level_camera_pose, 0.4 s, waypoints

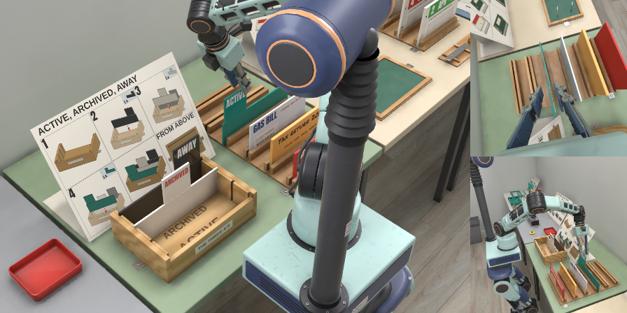R 8 1056 1408, 29 91 31, 72 0 -69, 30. Base. Camera 1237, 0 68 73, 100 0 0
R502764602529591531572500431030 B500500500

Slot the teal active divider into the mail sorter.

R502775602
